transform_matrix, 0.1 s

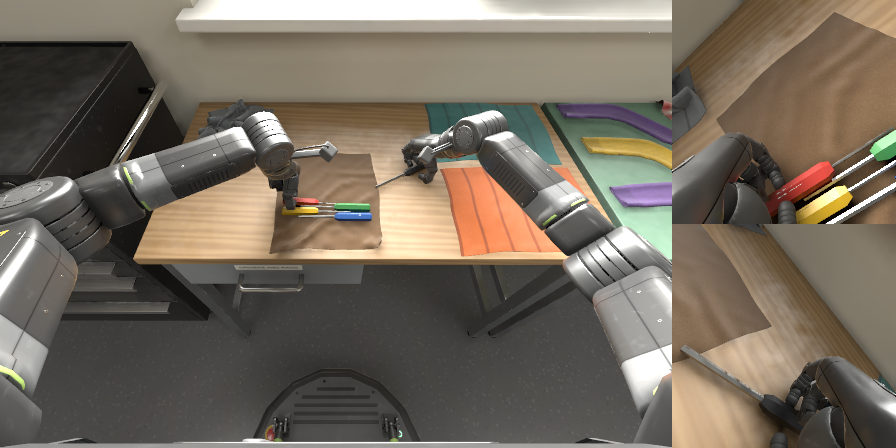R 636 -203 777, 0 0 -100, 88 48 0, 16, tips 17 25 107, 17 69 107, 6 44 74, -10 41 66, -22 39 59. L 529 100 787, -31 1 -95, -95 0 31, 5, tips 18 -32 106, 18 -60 108, 7 -45 63, -11 -43 56, -22 -42 51. Base. Head 0 52. Camera 102 -1 1336, 56 0 -83, 0 -100 0
right matrix: -0.478 0.878 -0.001 0.636 0.878 0.478 0.002 -0.203 0.003 0.000 -1.000 0.777; gripper: 0.016; thumb: 0.017 0.025 0.107; index: 0.017 0.069 0.107; middle: 0.006 0.044 0.074; ring: -0.010 0.041 0.066; little: -0.022 0.039 0.059
left matrix: -0.001 -0.952 -0.306 0.529 -1.000 -0.002 0.008 0.100 -0.008 0.306 -0.952 0.787; gripper: 0.005; thumb: 0.018 -0.032 0.106; index: 0.018 -0.060 0.108; middle: 0.007 -0.045 0.063; ring: -0.011 -0.043 0.056; little: -0.022 -0.042 0.051
base: 0.000 0.000 0.000
head: 0.000 0.907

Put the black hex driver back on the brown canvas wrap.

right matrix: -0.478 0.878 -0.001 0.636 0.878 0.478 0.002 -0.203 0.003 0.000 -1.000 0.776; gripper: 0.013; thumb: 0.017 0.028 0.107; index: 0.017 0.066 0.107; little: -0.021 0.039 0.059
left matrix: -0.001 -0.952 -0.307 0.529 -1.000 -0.002 0.008 0.100 -0.008 0.307 -0.952 0.787; gripper: 0.000; thumb: 0.017 -0.036 0.103; index: 0.019 -0.053 0.104; middle: 0.007 -0.044 0.063
head: -0.002 0.906
